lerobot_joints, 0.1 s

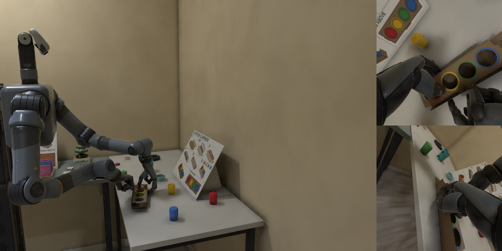R joints -7 27 -47 114 -2 -45 3, 426 -40 31, 25 -5 -97, 65 75 13, 0, tips 35 78 95, 30 111 120, 6 40 65, -13 37 59. L joints 35 12 -50 77 32 -87 40, 511 3 37, -53 11 -84, -82 19 54, 39, tips 17 -32 123, 27 -87 125, 6 -88 125, -13 -42 61. Torso joints 735. Base. Camera 233 -1392 622, 35 92 -18, 93 -36 -1
{"right_j1.pos": -7.3, "right_j2.pos": 26.9, "right_j3.pos": -47.1, "right_j4.pos": 113.7, "right_j5.pos": -1.6, "right_j6.pos": -44.6, "right_j7.pos": 2.5, "right_grip.pos": 0, "right_thumb_x.pos": 35.0, "right_thumb_y.pos": 77.5, "right_thumb_z.pos": 94.5, "right_index_x.pos": 29.7, "right_index_y.pos": 111.3, "right_index_z.pos": 119.9, "right_middle_x.pos": 5.6, "right_middle_y.pos": 40.2, "right_middle_z.pos": 64.6, "right_ring_x.pos": -13.0, "right_ring_y.pos": 37.5, "right_ring_z.pos": 59.4, "left_j1.pos": 35.5, "left_j2.pos": 12.2, "left_j3.pos": -49.7, "left_j4.pos": 77.3, "left_j5.pos": 32.3, "left_j6.pos": -86.9, "left_j7.pos": 40.2, "left_grip.pos": 41, "left_thumb_x.pos": 16.9, "left_thumb_y.pos": -32.0, "left_thumb_z.pos": 123.5, "left_index_x.pos": 27.3, "left_index_y.pos": -87.3, "left_index_z.pos": 124.7, "left_middle_x.pos": 5.6, "left_middle_y.pos": -88.2, "left_middle_z.pos": 124.8, "left_ring_x.pos": -13.3, "left_ring_y.pos": -41.5, "left_ring_z.pos": 61.4, "t1.pos": 735.1, "forward.pos": 0.0, "left.pos": 0.0, "turn_left.pos": 0.0}

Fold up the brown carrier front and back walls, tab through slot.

{"right_j1.pos": -7.5, "right_j2.pos": 26.1, "right_j3.pos": -46.6, "right_j4.pos": 113.4, "right_j5.pos": -2.6, "right_j6.pos": -44.7, "right_j7.pos": 3.2, "right_grip.pos": 0, "right_thumb_x.pos": 35.2, "right_thumb_y.pos": 77.1, "right_thumb_z.pos": 93.9, "right_index_x.pos": 30.3, "right_index_y.pos": 117.3, "right_index_z.pos": 117.2, "right_middle_x.pos": 5.6, "right_middle_y.pos": 40.7, "right_middle_z.pos": 64.9, "right_ring_x.pos": -12.8, "right_ring_y.pos": 37.5, "right_ring_z.pos": 59.3, "left_j1.pos": 35.1, "left_j2.pos": 12.2, "left_j3.pos": -49.9, "left_j4.pos": 77.2, "left_j5.pos": 32.4, "left_j6.pos": -87.0, "left_j7.pos": 40.3, "left_grip.pos": 42, "left_thumb_x.pos": 17.0, "left_thumb_y.pos": -26.5, "left_thumb_z.pos": 123.5, "left_index_x.pos": 27.1, "left_index_y.pos": -82.1, "left_index_z.pos": 125.3, "left_middle_x.pos": 5.6, "left_middle_y.pos": -83.0, "left_middle_z.pos": 124.8, "left_ring_x.pos": -13.2, "left_ring_y.pos": -41.6, "left_ring_z.pos": 61.3, "t1.pos": 734.9, "forward.pos": 0.1, "left.pos": 0.0, "turn_left.pos": 0.0}
